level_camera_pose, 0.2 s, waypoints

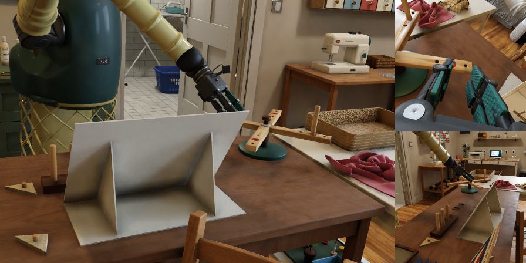R 149 399 1309, 68 63 -38, -49 0 -87, 34. Camera 567, 3 33 94, 100 -8 0
R537600577568563462451500413034

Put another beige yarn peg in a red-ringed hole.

R525601573563563455442500419034
